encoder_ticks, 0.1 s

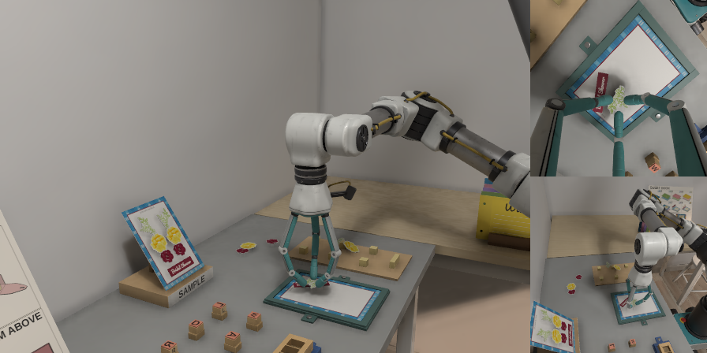R joints 138 16 -91 109 115 -90 -18, 564 70 40, -1 -3 -100, -34 94 -3, 21, tips 0 -17 199, 13 8 199, -15 9 199. Torso joints 91. Base. Camera 164 818 464, 55 -80 -24, -83 -56 -1
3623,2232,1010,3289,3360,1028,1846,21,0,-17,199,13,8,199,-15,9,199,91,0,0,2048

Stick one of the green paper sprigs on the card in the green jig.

3621,2213,1000,3257,3346,1053,1886,6,0,-14,197,9,5,198,-12,6,198,90,0,0,2048
